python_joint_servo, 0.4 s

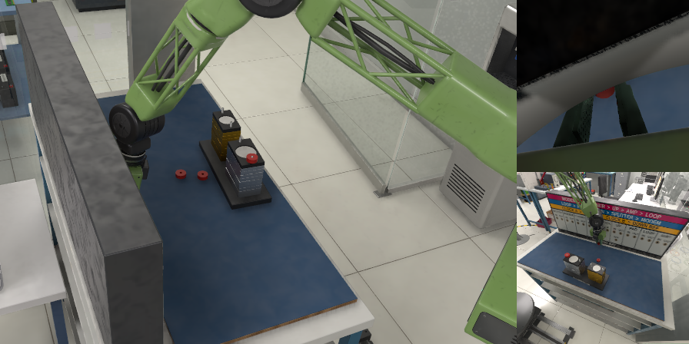R joints -14 62 88 18 22 -53, 965 249 18, 13 15 -98, 77 -64 0, 26. Torso joints 813. Base. Camera 181 993 973, 39 -68 -62, -83 -56 9
arm.servo_j([-0.239, 1.075, 1.542, 0.315, 0.379, -0.918])
arm.gripper.move(0.026)
torso.move(0.813)
base.move(0.000, 0.000, 0.000)

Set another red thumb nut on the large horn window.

arm.servo_j([-0.212, 0.978, 1.600, 0.281, 0.455, -1.108])
arm.gripper.move(0.000)
